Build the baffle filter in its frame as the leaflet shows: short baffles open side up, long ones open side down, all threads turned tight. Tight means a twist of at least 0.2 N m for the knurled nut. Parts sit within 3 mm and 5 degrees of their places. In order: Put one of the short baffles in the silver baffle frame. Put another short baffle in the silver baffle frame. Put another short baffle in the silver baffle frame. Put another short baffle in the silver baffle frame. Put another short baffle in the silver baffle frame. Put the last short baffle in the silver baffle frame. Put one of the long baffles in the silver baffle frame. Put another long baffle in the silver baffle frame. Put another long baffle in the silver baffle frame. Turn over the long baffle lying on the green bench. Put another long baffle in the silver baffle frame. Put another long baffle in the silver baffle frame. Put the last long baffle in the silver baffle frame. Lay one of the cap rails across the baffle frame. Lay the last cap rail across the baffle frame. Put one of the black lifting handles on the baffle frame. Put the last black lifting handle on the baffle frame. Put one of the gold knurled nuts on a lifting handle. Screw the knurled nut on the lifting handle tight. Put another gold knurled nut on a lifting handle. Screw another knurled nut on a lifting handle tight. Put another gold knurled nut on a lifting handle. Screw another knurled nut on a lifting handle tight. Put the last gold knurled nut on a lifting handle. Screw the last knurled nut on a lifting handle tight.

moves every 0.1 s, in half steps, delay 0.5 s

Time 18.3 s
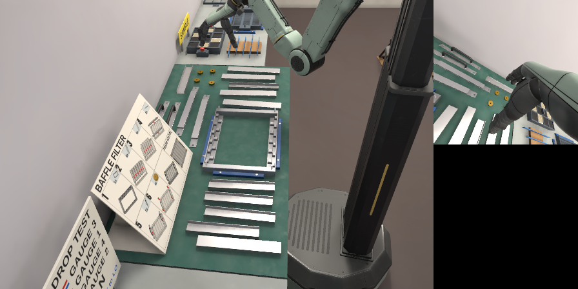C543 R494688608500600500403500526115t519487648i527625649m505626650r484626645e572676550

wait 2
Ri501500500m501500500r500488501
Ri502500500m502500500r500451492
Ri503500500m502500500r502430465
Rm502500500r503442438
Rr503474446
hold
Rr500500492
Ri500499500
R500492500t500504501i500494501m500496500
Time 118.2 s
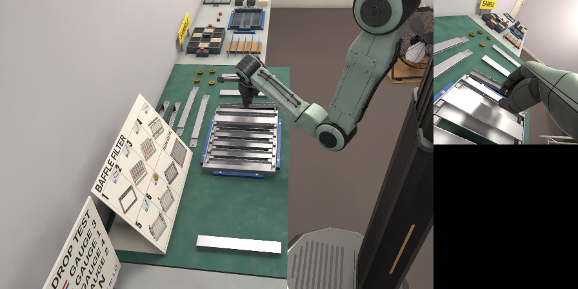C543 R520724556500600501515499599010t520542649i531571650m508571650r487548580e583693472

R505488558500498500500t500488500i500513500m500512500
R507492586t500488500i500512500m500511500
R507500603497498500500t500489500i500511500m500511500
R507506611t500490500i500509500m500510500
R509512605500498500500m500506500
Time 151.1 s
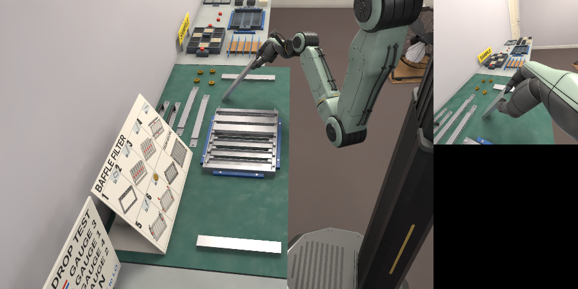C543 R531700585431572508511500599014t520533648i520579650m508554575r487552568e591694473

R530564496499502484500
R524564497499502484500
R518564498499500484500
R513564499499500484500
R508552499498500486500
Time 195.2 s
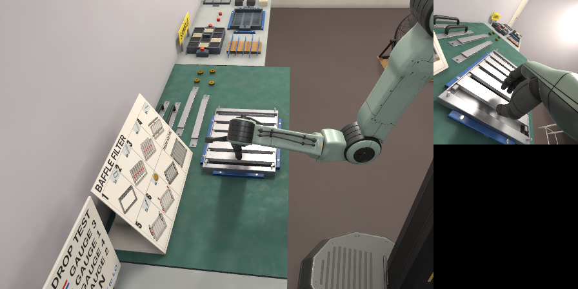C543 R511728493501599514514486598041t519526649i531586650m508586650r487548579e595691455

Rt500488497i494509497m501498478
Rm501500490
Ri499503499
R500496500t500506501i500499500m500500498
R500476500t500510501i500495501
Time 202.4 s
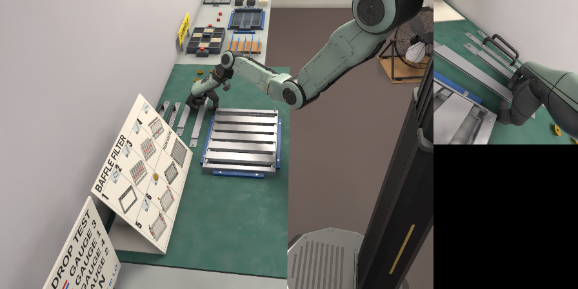C543 R475745572498600500401498514020t522529629i523583630m508553590r487549580e560679506

Rt500503500
Rt500503500
hold
Rt500502500
Rt500498500
Rt500500499i500497499m500500499r500500498
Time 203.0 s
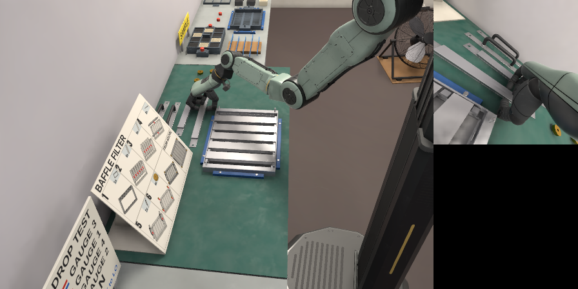C543 R475745572498600500401498514013t522535628i523581630m508553590r487549580e560679506

Rt501503498i501494498m500499496r500500496
Rt501506497i501492497
Rm500500496r500500496
Rt501507498i501494498m500500496r500500497
Rm500500496r500500497
R500498503i501493498m500500496r500500497
R501498516m500500496r500501497
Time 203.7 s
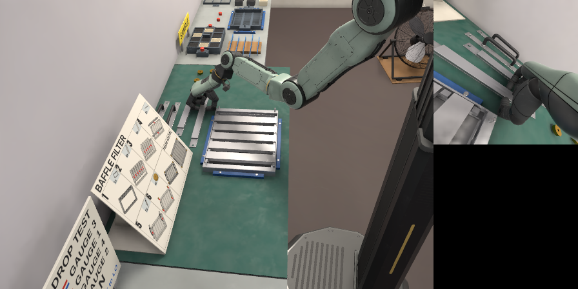C543 R475745572499600500401499514009t522537628i523579629m508552587r487549577e560679506

R504498530m500500496r500501497
R505498538
R507498539t500507497m500501497r500501497
R505498538
R504498535
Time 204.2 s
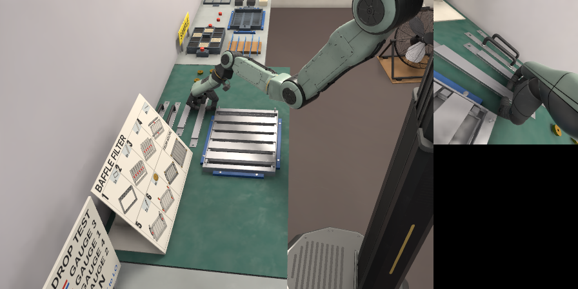C543 R475745572499600500401499514008t523538628i523578629m508552581r487549572e560679506

R506498533m500501499r500501499
R505498528
R502498518
hold
hold
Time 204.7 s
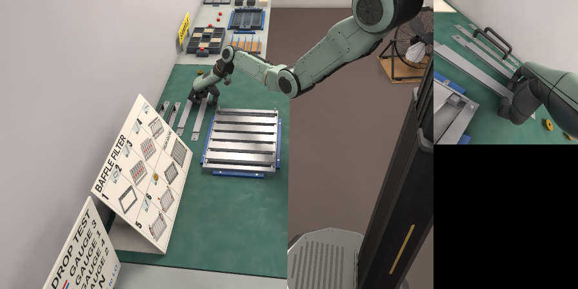C543 R476745582499600500401499514009t523538628i523578630m508553576r487550568e557673513

hold
Rt500504499i501496499
Rt501500500i500499500
Rt500499500i500501500
hold
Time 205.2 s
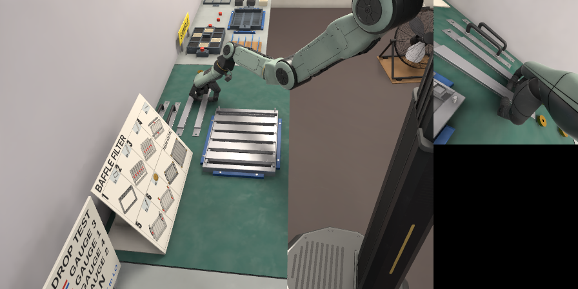C543 R477745587498600500401498514009t523538628i523578630m508554576r487551567e556669519

R501492498t500499499i500501499
R500484497t500499500i500501500
R499466492t500495501i499505500
R498452479t500494501i499504500m500499505r500499504
R493464451t500495500m500498508r500499506
R490484431t500497500m500498509r500499506
R491500440t500498500i500500501m500500507r500499506
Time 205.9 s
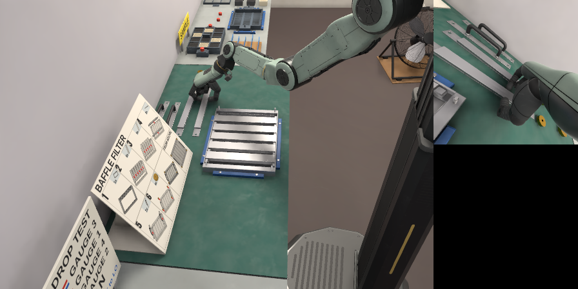C543 R477743587498600500401498514012t523536628i523580630m508554576r487551567e556670518

R495508459m500501506r500499506
R497508480r500499505
R499504494
hold
hold
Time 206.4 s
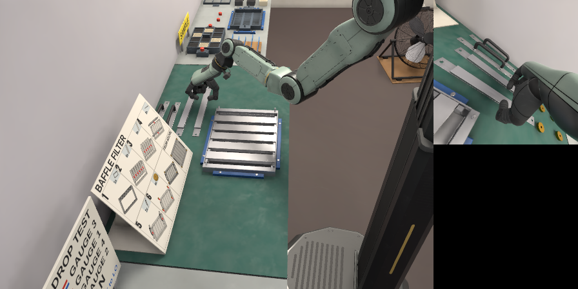C543 R476735576498600501401498514019t523530629i523584630m508552584r487550574e559677509

hold
R500510500
R499522502
R499526502
R500526500
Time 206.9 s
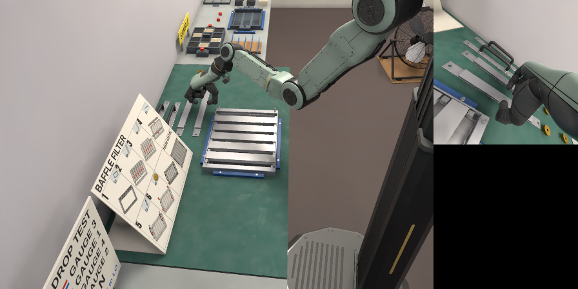C543 R475737572499600500401499514020t523529629i523584631m508553589r487549580e560679505

R501526498
R501524498
R500514500
R500506500
hold
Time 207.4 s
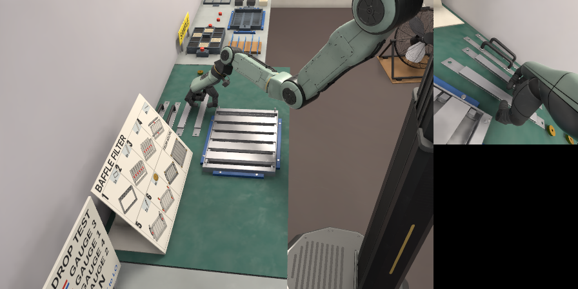C543 R475741572499600500401499514020t523529629i523584631m508553589r487549580e560679506

hold
Rt499503500i500497500
Rt499505500i500496500
Rt500505500i501496500
Ri500496500
Ri500496501
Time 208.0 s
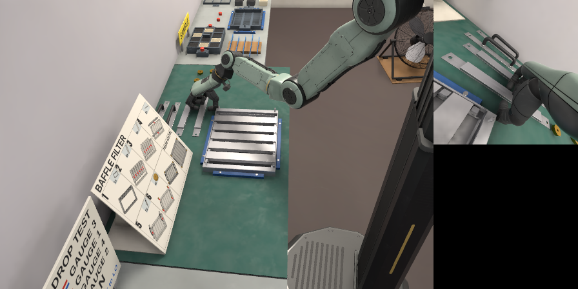C543 R475745572498600500401498514020t523529629i523583630m508553589r487549580e560678506

Rt500502500i500501500
Rt500502500i500502500
Rt500503500
Rt500503501
hold
Rt500499500i500499500
